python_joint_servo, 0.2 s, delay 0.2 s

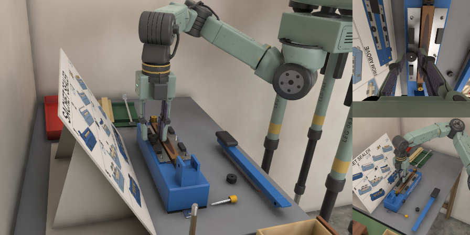R joints 60 111 -83 110 -68 90 152, 675 -13 854, -1 0 -100, -98 19 1, 31. Torso joints 539. Base. Camera 986 619 1201, -47 -79 -40, -87 48 7
arm.servo_j([1.046, 1.932, -1.441, 1.914, -1.183, 1.567, 2.652])
arm.gripper.move(0.031)
torso.move(0.539)
base.move(0.000, 0.000, 0.000)

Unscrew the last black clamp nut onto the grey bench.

arm.servo_j([1.027, 1.826, -1.371, 1.915, -1.259, 1.670, 1.811])
arm.gripper.move(0.015)
